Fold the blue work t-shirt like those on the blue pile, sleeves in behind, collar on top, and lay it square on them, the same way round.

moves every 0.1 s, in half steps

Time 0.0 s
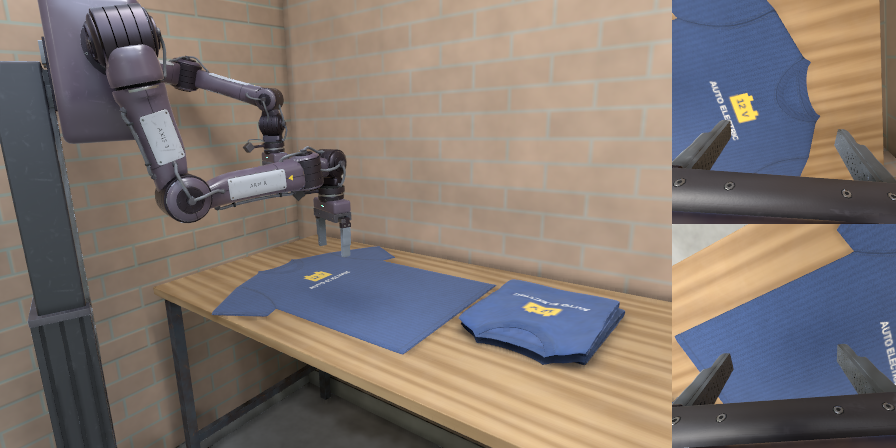C513 R496582528500600500452500588110e423534475 L451559620500600500452500587110e384463632

R498500499 L498500499
R507486492501506496500
R519466482501516490500
R525454474501524487500
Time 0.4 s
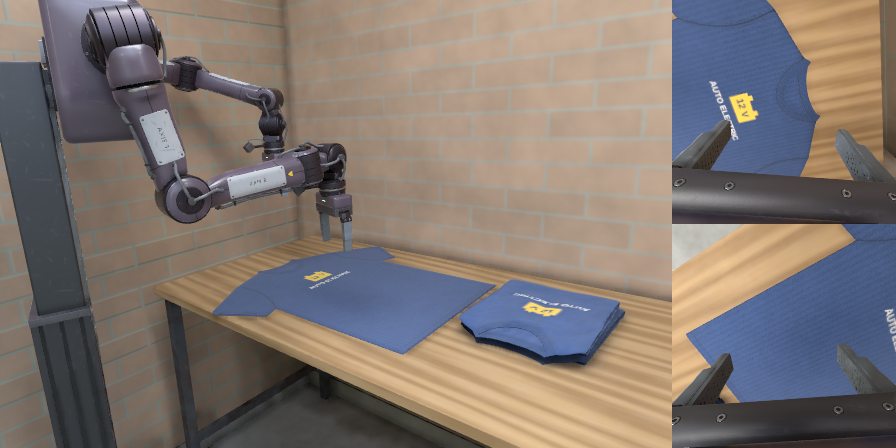C513 R499577526505600500459502591110e423535474 L451559620500600500452500587110e384463632

R528450474502526486500
R528450474500524484500
R528450474500524484500
R528452474502524486500
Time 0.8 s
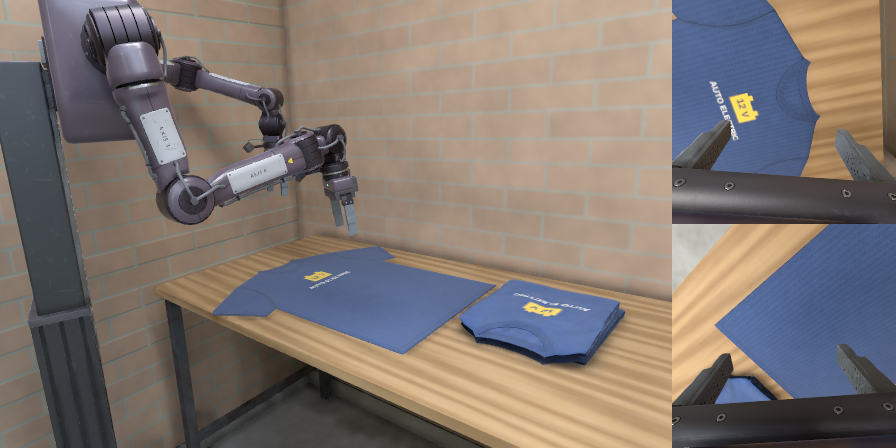C513 R505566521516599499478505597110e426535469 L451559620500600500452500587110e384463632

R528452474502524486500
R528450474500524484500
R526448473499524486500
R526450473501526487500
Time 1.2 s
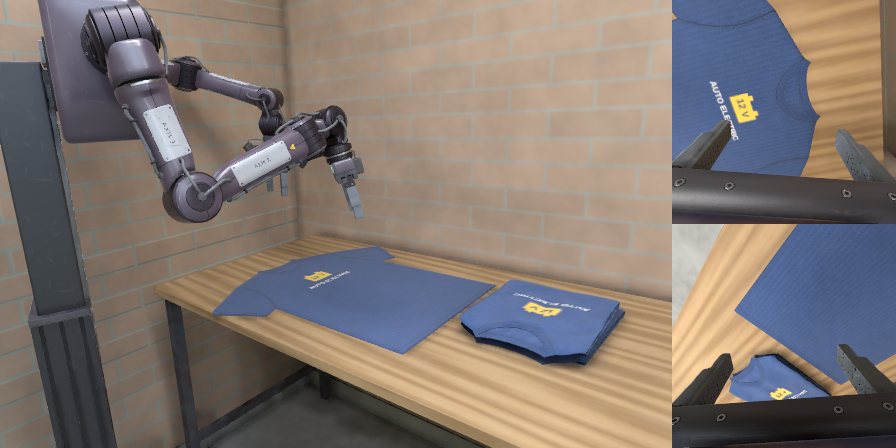C513 R511555515526596495497506600110e431533464 L451559620500600500452500587110e384463632

R529450472502526486500
R529450472500524484500
R526450473500524484500
R526450473502524486500
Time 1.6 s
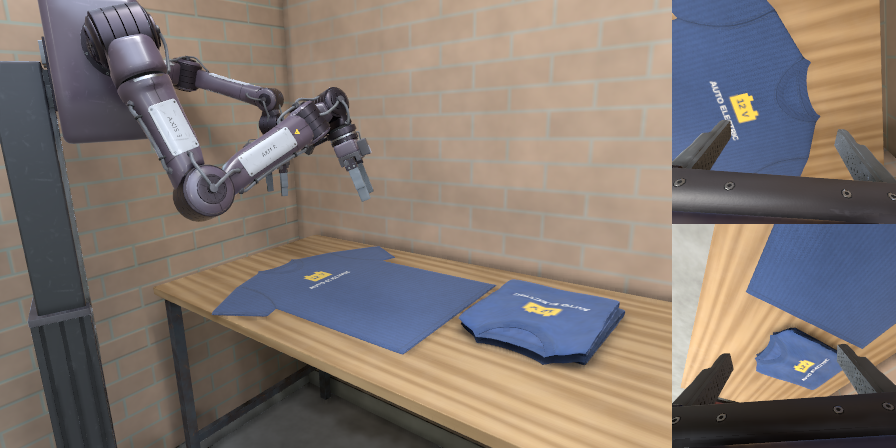C513 R518544509536593490517504599110e438531458 L451559620500600500452500587110e384463632

R526448473502524486500
R526450473502524486500
R526450473500524484500
R518464479499518489500
